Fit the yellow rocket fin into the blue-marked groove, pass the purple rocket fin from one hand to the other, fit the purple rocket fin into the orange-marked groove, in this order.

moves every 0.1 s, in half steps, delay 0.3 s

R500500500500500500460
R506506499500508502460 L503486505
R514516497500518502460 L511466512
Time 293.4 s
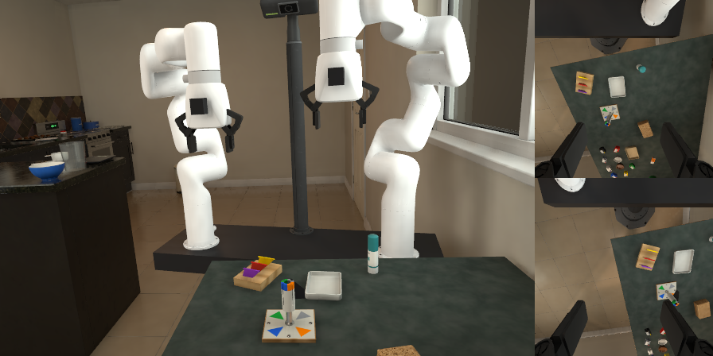C513 R464533482500600500596500473089e425488579 L540522468500600500596500473089e615491534

R526528496501530504460 L519438520
R532536494501538504460 L525420525
R537540493501542506480 L526408531
R537542493501542506500 L528404532
R537542491501542506500 L528404532
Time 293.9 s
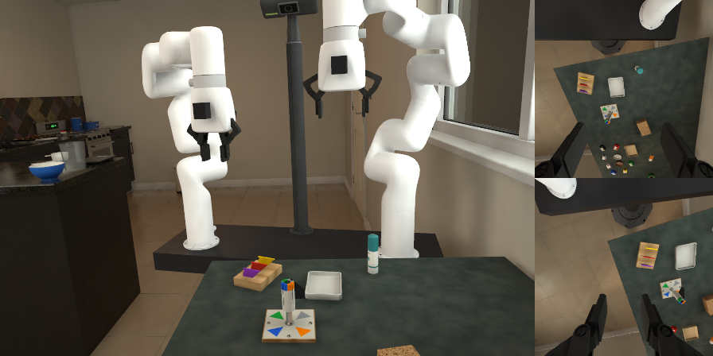C513 R467537481498600501591502459036e426487578 L542514471500600500596500473089e616491534

R537544491501542506500 L528404530
R537544491501544506500 L525414529
R537542493499544506500 L520428524
R537544493498542507500 L514454517
R537546493498542507500
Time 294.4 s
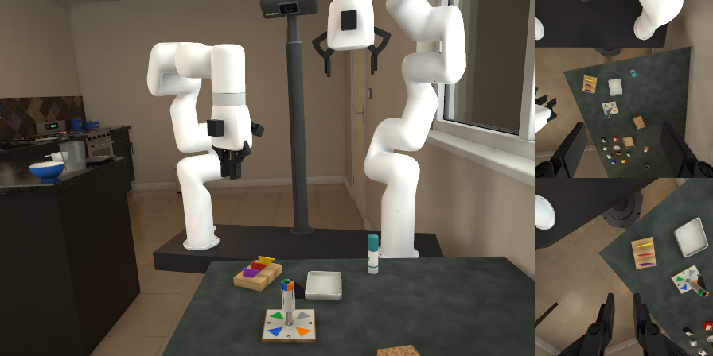C513 R476547479494600504571507430025e431487572 L549491479499600499596501473089e611489532

R535546494498542507500 L502496501
R535544492498542507500
R533544492498542507500
R535546494498542509500
R534548494498542509500
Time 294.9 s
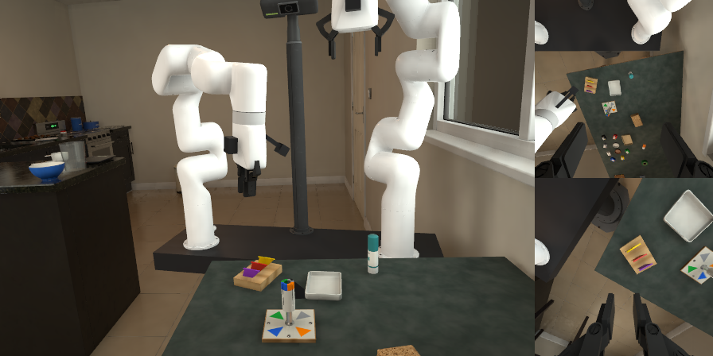C513 R485558478489599506541510409025e437487566 L551483481500600500596500473089e606488530

R534546494496542507500
R531546493496542507500
R532548494496542507500
R527552493496542509500
R527552493494544510500
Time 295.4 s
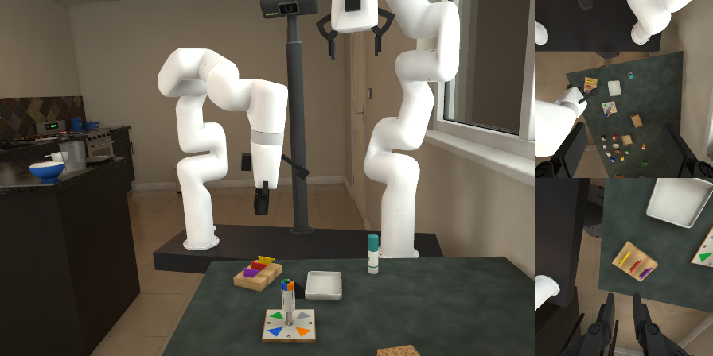C513 R493569476485599508506509401025e443489559 L551483481500600500596500473089e606488530

R526550496494542510500
R522552497494542510500
R514550499494538508500
R508544498496534507500
R502534501497524505500
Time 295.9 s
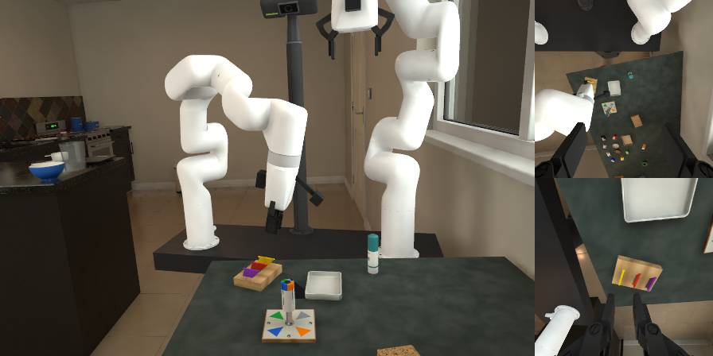C513 R500581475480597511470504405025e450491551 L551483481500600500596500473089e606488530

R500530500
R499524502
hold
hold
hold
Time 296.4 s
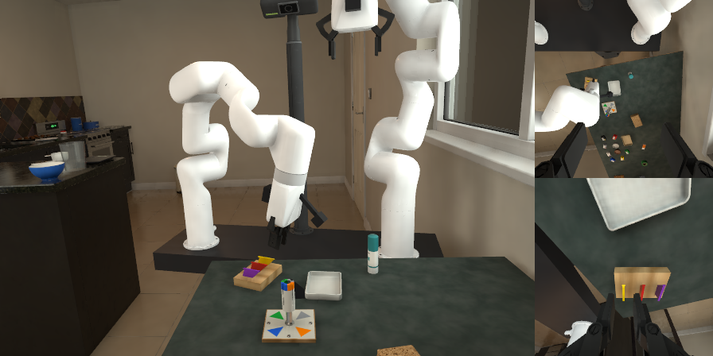C513 R501590475478597512451500413025e454494547 L551483481500600500596500473089e606488530

hold
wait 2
R498514500
R497530503498500500500
R495544505
R497542503
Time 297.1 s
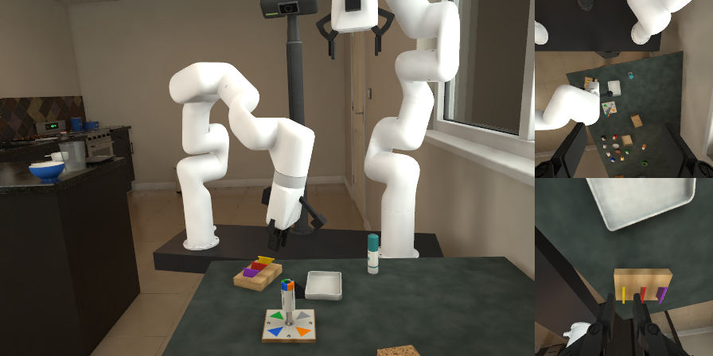C513 R501591475478597512451500413025e454494547 L551483481500600500596500473089e606488530

R498534500500500500500
R496528501
R498518500
R500510500
hold
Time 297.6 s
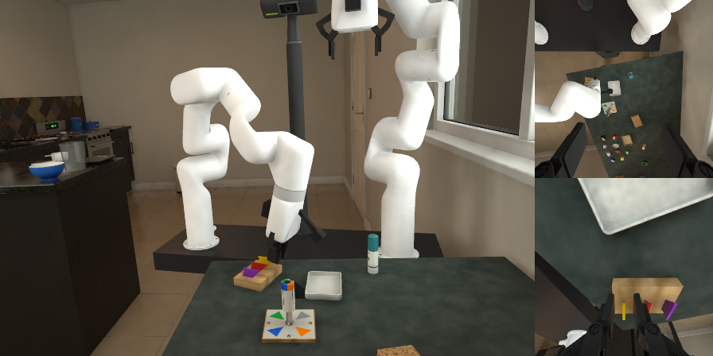C513 R500600475478597512451499413025e455495545 L551483481500600500596500473089e606488530

hold
hold
R500500500500500500476
hold
hold
hold
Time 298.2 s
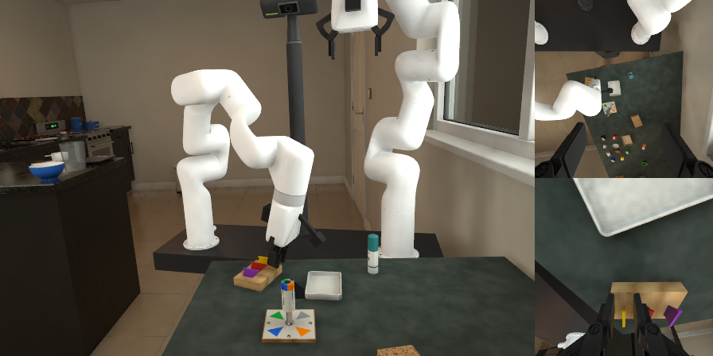C513 R500602475478597512451499413025e456496545 L551483481500600500596500473089e606488530

hold
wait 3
R500492500
R500484500
R500474500
R500470500
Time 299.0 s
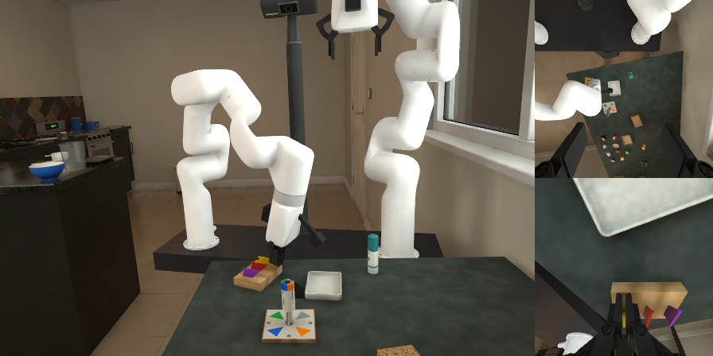C513 R500602475478597512451499413004e456496545 L551483481500600500596500473089e606488530

R500464500
R502458500498502500500
R500462500495508505500
R500472498488516511500
R502474493483522514500
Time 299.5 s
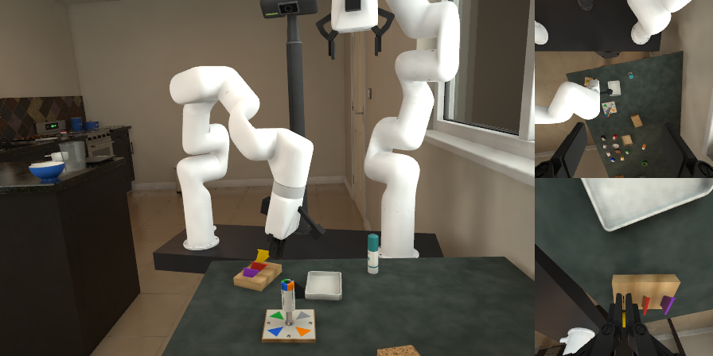C513 R500597475478597512451499413004e454494546 L551483481500600500596500473089e606488530

R505468488477526516500
R508468484475528516500
R510472483475530516500
R512472483475530514500
R512472481473528515500e522506505
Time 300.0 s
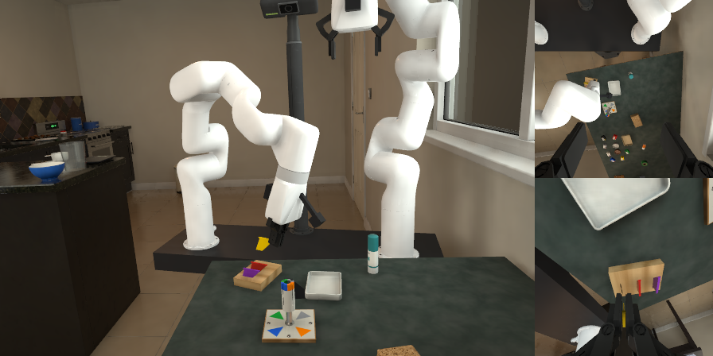C513 R501588474472596505440486421004e454493549 L551483481500600500596500473089e606488530

R513474478472526513500
R513476478472526513500
R513476476470528511500
R515476476470528511500
R515480476469526509500
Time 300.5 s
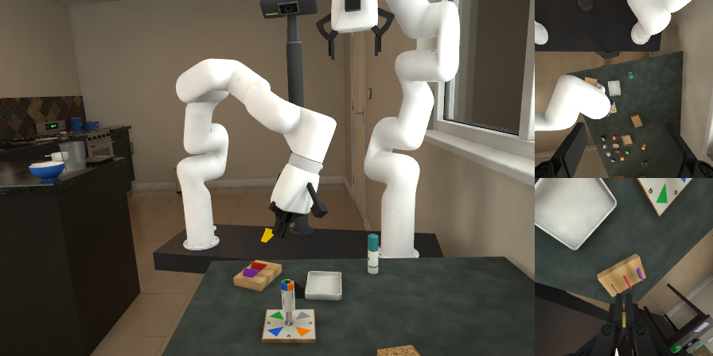C513 R503582470460591493426463443004e458495549 L551483481500600500596500473089e606488530

R514478474469524509500
R515478476467524508500
R517480475467524508500
R516480473465524506500
R516480473465522506500
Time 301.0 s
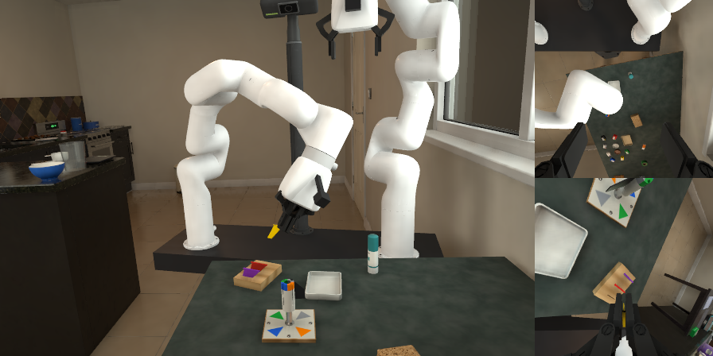C513 R506576464450584481420446473004e464497548 L551483481500600500596500473089e606488530

R519482475464522505500
R516482473464522503500
R516484472464520503500
R518484473464518503500
R518484473464518503500
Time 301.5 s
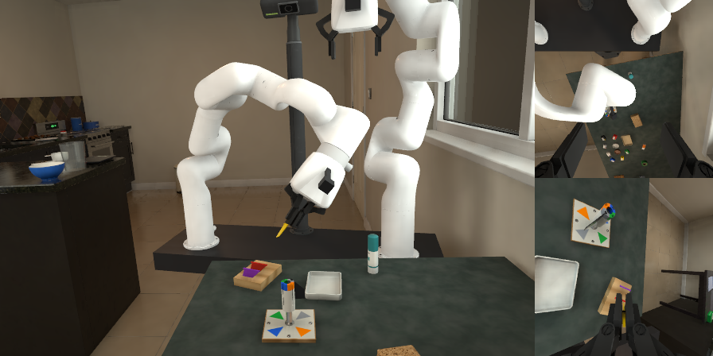C513 R511571458441574469421439505004e471501547 L551483481500600500596500473089e606488530

R518484471463518501500
R518486471463516499500
R520486473461516499500
R518488471461516499500
R518490471461514499500
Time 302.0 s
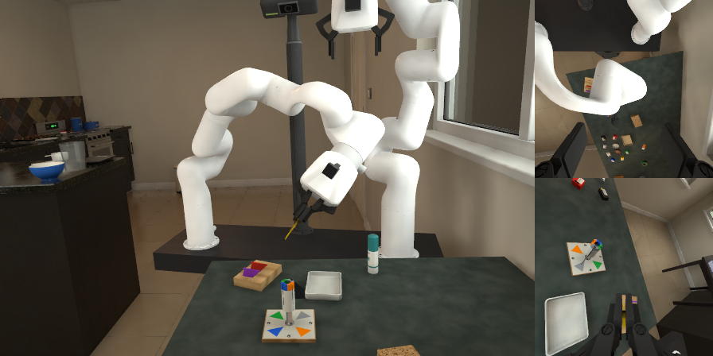C513 R515567451434562458425444536004e478507546 L551483481500600500596500473089e606488530

R519492469460512497500
R520494471460510497500
R522498470460510495500
R518502471460510495500
R516508472460508495500
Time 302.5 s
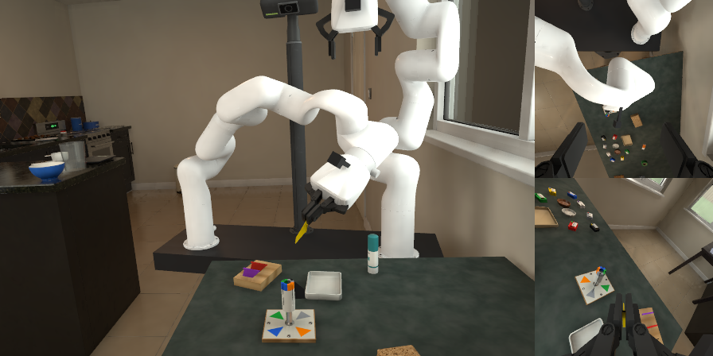C513 R519564444429548449430462561004e485515545 L551483481500600500596500473089e606488530

R515516476460506495500
R511520485464504494500
R506520492468504495500
R501520498481502496500
R500520498
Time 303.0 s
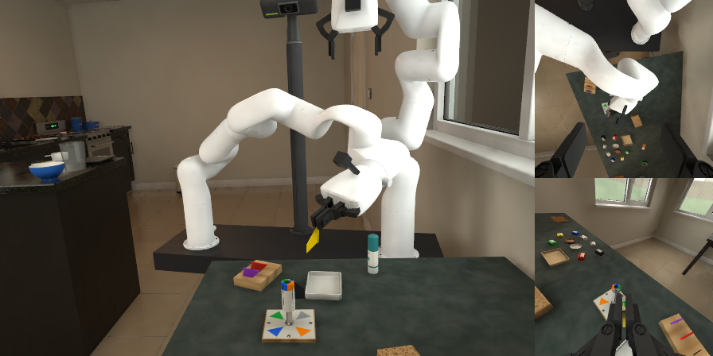C513 R523565437426533441435487575004e492524543 L551483481500600500596500473089e606488530

R500512500
R500506500
hold
hold
hold
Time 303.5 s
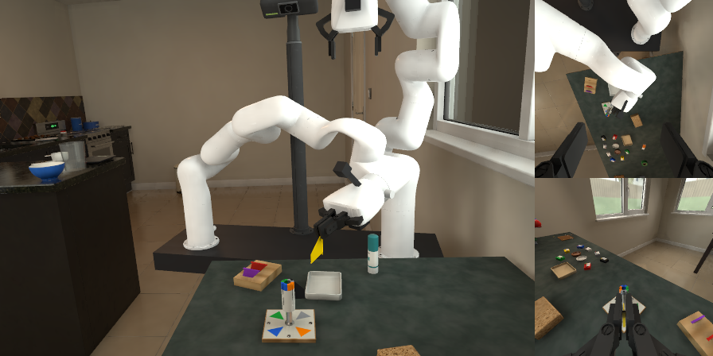C513 R524570436426526438436501577004e494527544 L551483481500600500596500473089e606488530

R485498487
R467498473500502500500
R444498454
R435500446500502500500
R433500444
R433502444500502498500
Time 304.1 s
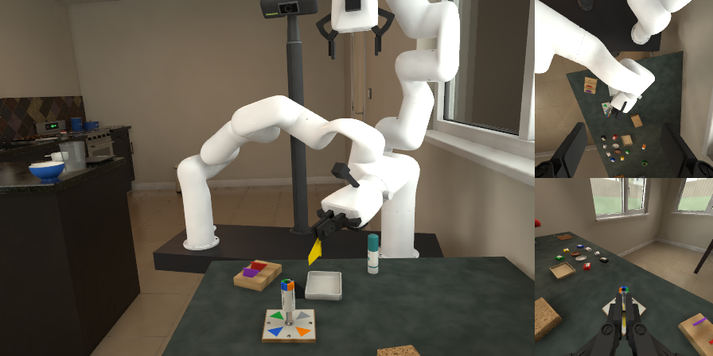C513 R522570434426526438436500577004e493527543 L551483481500600500596500473089e606488530

R441508450
R456514461
R477518481
R492516494498500500500
R498514499
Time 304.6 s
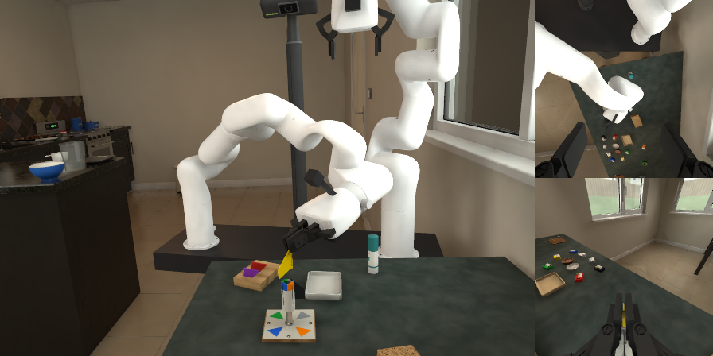C513 R506570421424526440438501578004e489524538 L551483481500600500596500473089e606488530

R502510500
hold
hold
R500500500
hold
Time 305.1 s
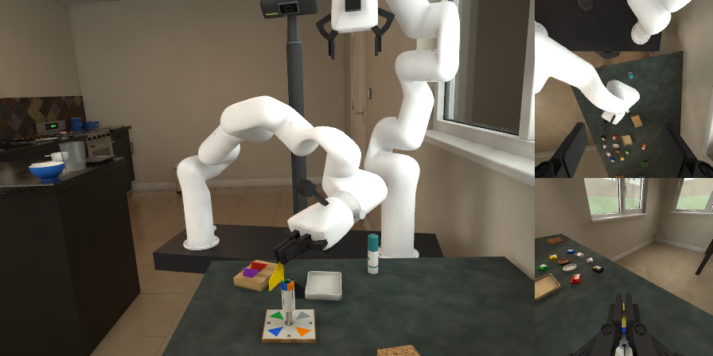C513 R503574418424526440438501578004e489525536 L551483481500600500596500473089e606488530

hold
R500502500
R500506500
R500508500
R500508500
R500506500
R500508500
R500508500
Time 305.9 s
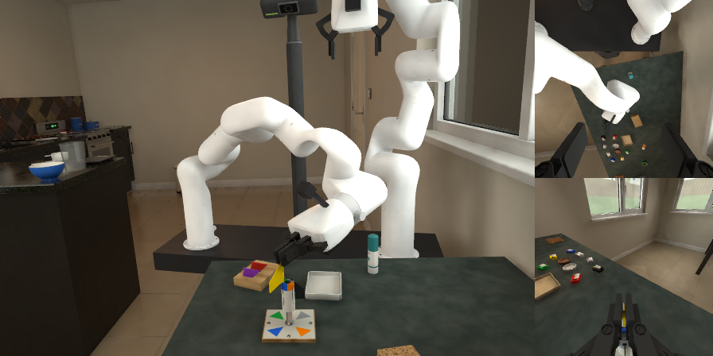C513 R503575418424526440438501578004e489526536 L551483481500600500596500473089e606488530

R500508500
R500506500
hold
hold
hold
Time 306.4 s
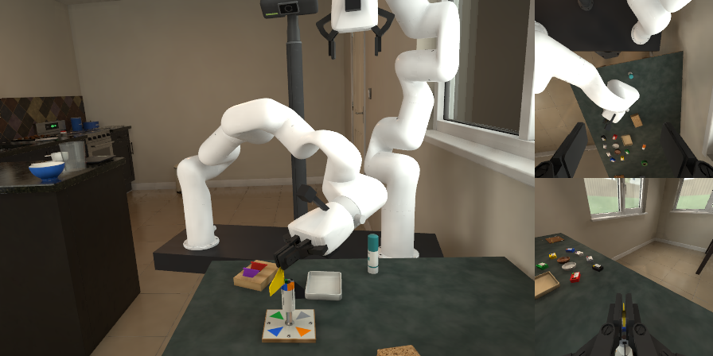C513 R503576418424526440438501578004e489526536 L551483481500600500596500473089e606488530

R500512500
R500524500
R500536500
R500532500
R500522500
R500514500502500500510
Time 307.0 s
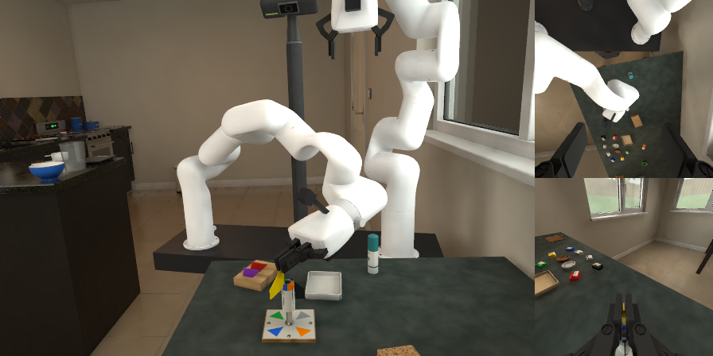C513 R503579418424526440438501578004e489527536 L551483481500600500596500473089e606488530

R500508502502500500509
R500502500
hold
R500496500
R500488500500498502500
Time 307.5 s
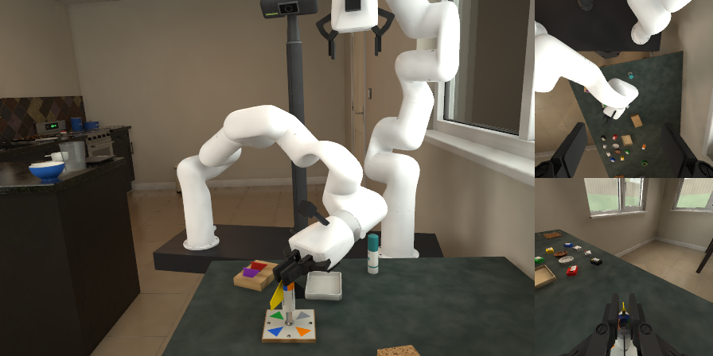C513 R503584418424526440438501578015e490529535 L551483481500600500596500473089e606488530

R500482500502496501500
R500482500502496501500
R500488500
hold
hold
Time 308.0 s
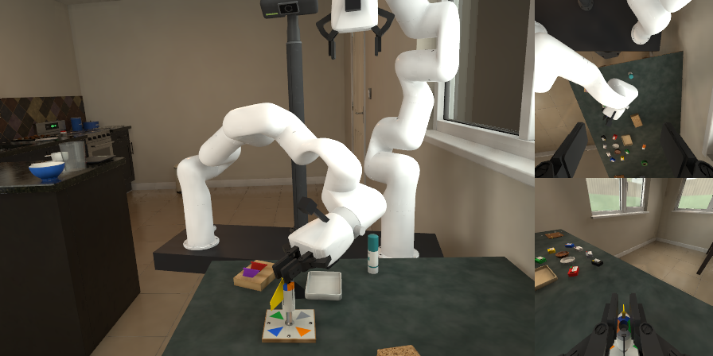C513 R503582418425526439437500577015e490528535 L551483481500600500596500473089e606488530

hold
R500500500500500500485
hold
hold
hold
R500502500
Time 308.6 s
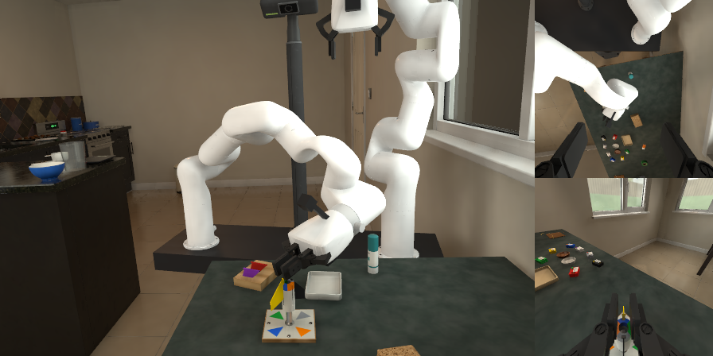C513 R503581418425526439436499577014e489527536 L551483481500600500596500473089e606488530

R500506500
R500512500
R500516500
R500516500
R500516500
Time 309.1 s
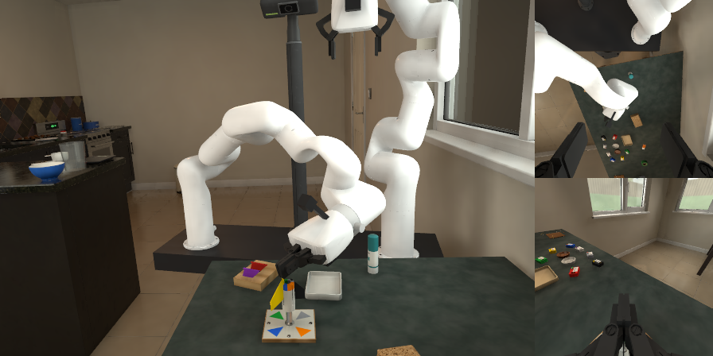C513 R503581418425526439436499577000e489527536 L551483481500600500596500473089e606488530

R500514500
hold
R500508500
hold
hold
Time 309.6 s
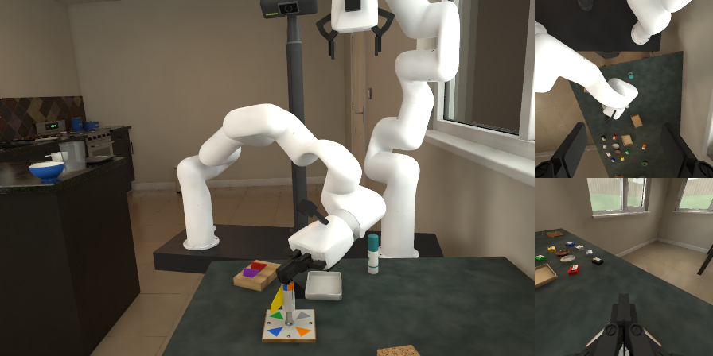C513 R503584418425526439436500577000e490528535 L551483481500600500596500473089e606488530

R500496502
R500484502500500500518
R500466502
R500450500500500498500
R499454502502504489500
R496466507502510481500
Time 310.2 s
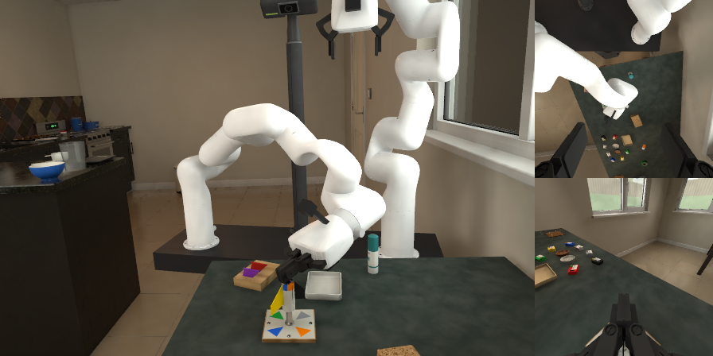C513 R503583418425526439436499577004e490528536 L551483481500600500596500473089e606488530

R492474518502514473500
R489476529503518468500
R487478540502520465500
R486490545504522464500
R483496547504524466500
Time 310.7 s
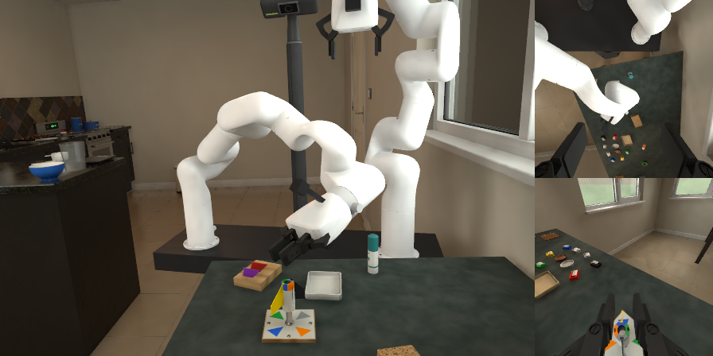C513 R502574421426536444442507581024e487522537 L551483481500600500596500473089e606488530

R482498545505524468500
R481504548505526468500
R483506547505526468500
R483506547505528470500
R483508547506528472500
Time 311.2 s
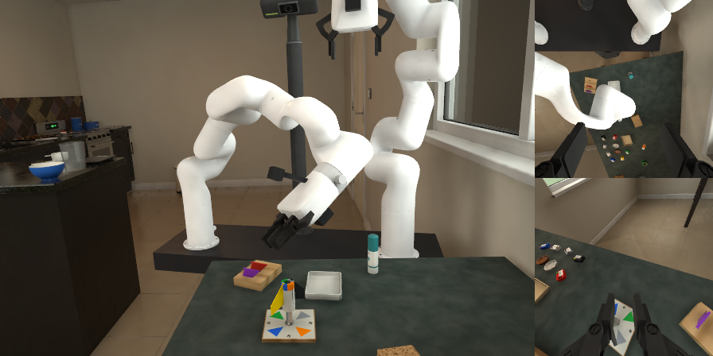C513 R499572432430558458462519590024e480512540 L551483481500600500596500473089e606488530

R485512547506528472500
R484514545506530472500
R482514543508530471500
R484518545508530473500
R484518545508532475500
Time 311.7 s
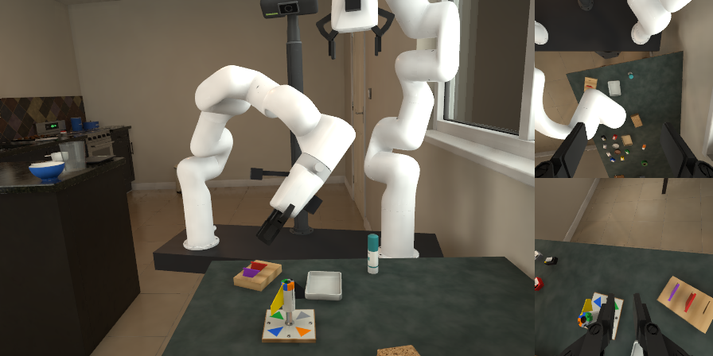C513 R495574443439575475488522597024e472505543 L551483481500600500596500473089e606488530

R486522545509532477500
R483524541511532477500
R485524539511532477500
R486530536511534479500
R488536534512534481500
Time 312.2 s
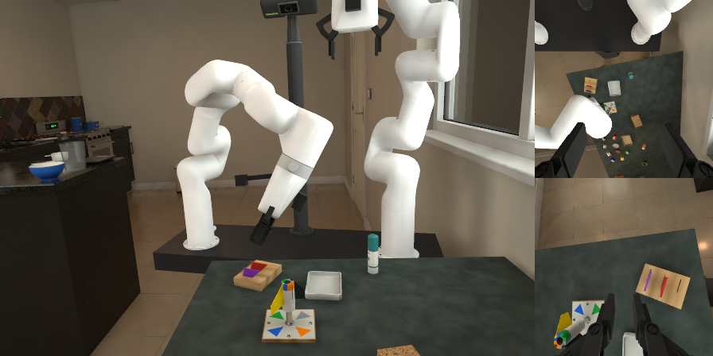C513 R491578454452588495518516597024e465500544 L551483481500600500596500473089e606488530

R489534523510530483500
R491530514509526486500
R498528507506516490500
R497528505
R498518500
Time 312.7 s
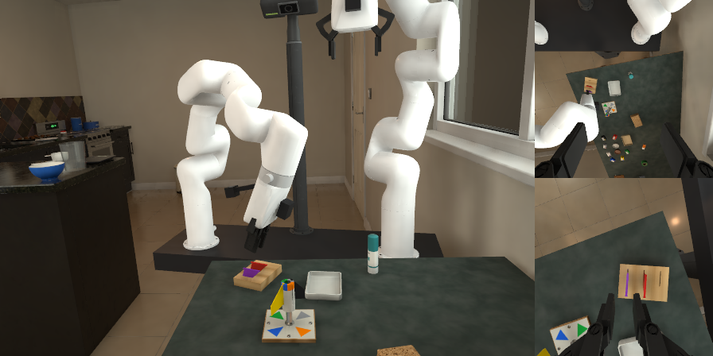C513 R488586461468594513544503590024e461497544 L551483481500600500596500473089e606488530

hold
hold
hold
hold
hold
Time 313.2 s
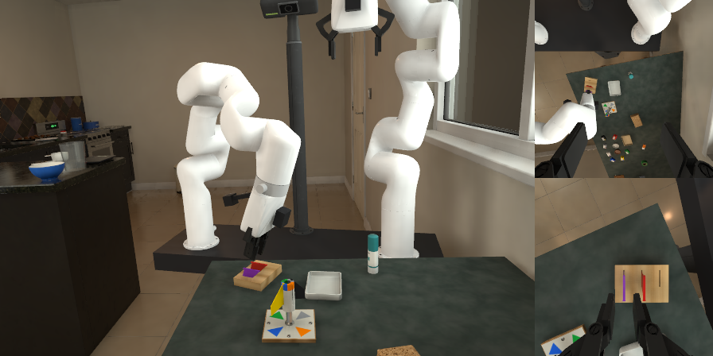C513 R487590462471594516549500587024e461498543 L551483481500600500596500473089e606488530

hold
R499516502
R497532503e512506499
R495546505
R497542503500498502500
R496532501
R497528503
R499518502
R498510500
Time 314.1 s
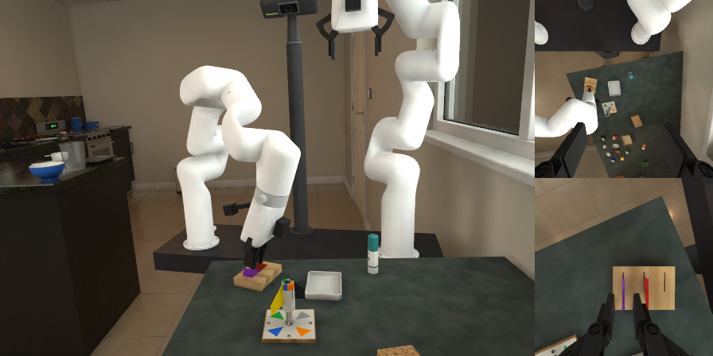C513 R487597462471594517549500587024e463499542 L551483481500600500596500473089e606488530

hold
R500502500
hold
R500500500500500500476
hold
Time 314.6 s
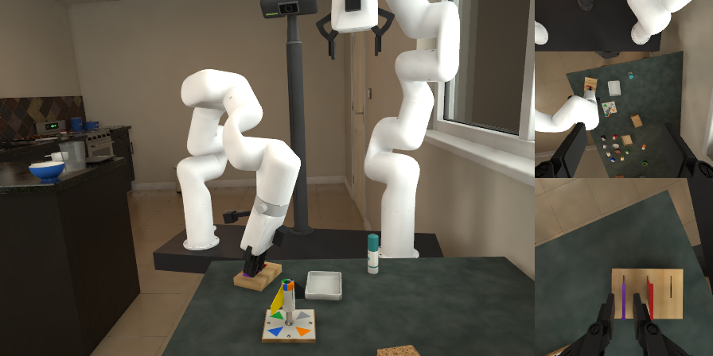C513 R486601463470594517548500588024e464500542 L551483481500600500596500473089e606488530

hold
hold
hold
hold
hold
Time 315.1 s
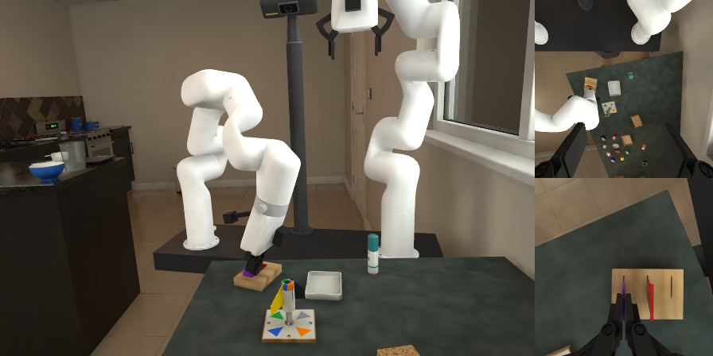C513 R486601463470594517548500588003e464500542 L551483481500600500596500473089e606488530

hold
R500492500 L494512485505492503460
R500484500 L486526466512484505460
R502474500 L478546444518476508460
R500470500 L474554436521474511460
R500464500 L473560430521472511471
R500458500500502498500 L473560428521470511500
R503458497492504492500 L469562429523470509500
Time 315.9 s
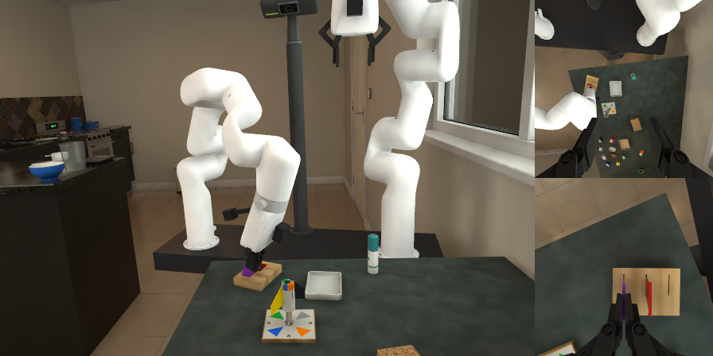C513 R486598463470594516548500588003e463499542 L549487476497600506598504481052e604488529

R505460495486508485500 L473562428525470508500
R510460489478510478500 L473562430524472507500
R514454482475514475500 L471562431524474507500
R519448477473514472500 L471562431524472505500
R523450474474514469500 L471562431526472504500
